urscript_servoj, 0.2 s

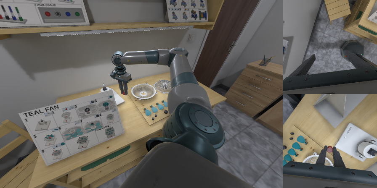R joints 102 71 -102 109 -86 89 -58, 524 -459 150, -2 0 -100, 100 10 -2, 25. L joints 14 116 5 110 121 -98 21, 378 532 386, 0 0 -100, 0 -100 0, 128. Torso joints 672. Base. Head -56 40. Camera 101 -71 607, 43 -63 -64, -83 -56 0
servoj([1.7840, 1.2388, -1.7786, 1.8943, -1.5033, 1.5568, -1.0189]) # right
rq_move(206) # right
servoj([0.2384, 2.0261, 0.0881, 1.9279, 2.1115, -1.7135, 0.3624]) # left
rq_move(0) # left
set_torso([0.672])
set_base([0.000, 0.000, 0.0000])
set_head([-0.9706, 0.6985])

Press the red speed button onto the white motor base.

servoj([1.7863, 1.0576, -1.7983, 1.7210, -1.4763, 1.5308, -0.7162]) # right
rq_move(254) # right
servoj([0.2402, 2.0284, 0.0898, 1.9244, 2.1154, -1.7173, 0.3601]) # left
set_torso([0.670])
set_base([0.000, 0.000, 0.0002])
